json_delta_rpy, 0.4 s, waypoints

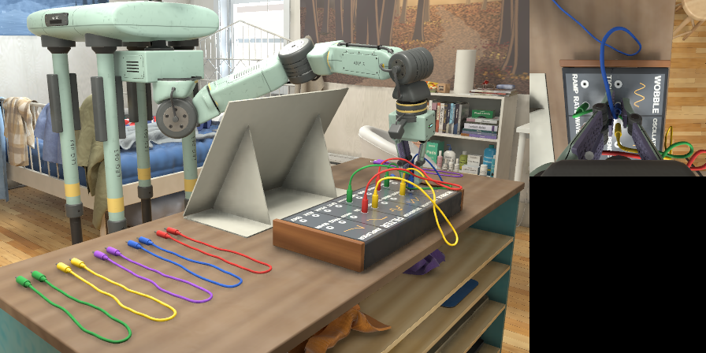R 846 148 84, 0 17 -98, 100 0 0, 10. Base. Camera 1338 -927 368, -64 73 -24, 76 65 0

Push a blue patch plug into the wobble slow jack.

{"arm": {"position": {"x": -0.6, "y": -0.7, "z": -14.0}, "rotation": {"roll": 0.0, "pitch": 0.4, "yaw": -0.1}, "grip": 0.05}, "base": {"forward": -0.1, "left": 0.2, "turn_left": 0.0}}
